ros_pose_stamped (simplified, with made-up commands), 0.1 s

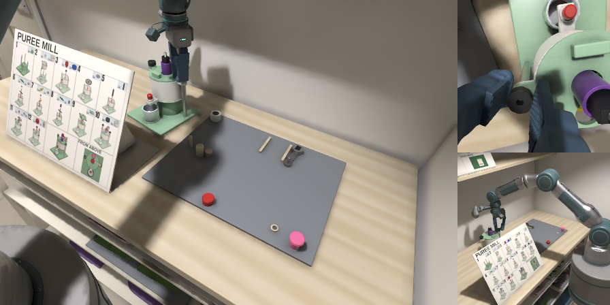R 676 194 160, 0 0 -100, 51 86 0, 22. Base. Camera 113 -322 546, 64 36 -68, 54 -84 6
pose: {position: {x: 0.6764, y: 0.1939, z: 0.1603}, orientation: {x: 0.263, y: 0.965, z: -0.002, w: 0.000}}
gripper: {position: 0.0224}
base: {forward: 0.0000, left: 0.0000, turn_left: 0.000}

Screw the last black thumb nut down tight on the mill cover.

pose: {position: {x: 0.6821, y: 0.1924, z: 0.1596}, orientation: {x: 0.469, y: 0.883, z: 0.000, w: 0.005}}
gripper: {position: 0.0139}
base: {forward: 0.0001, left: 0.0000, turn_left: 0.000}
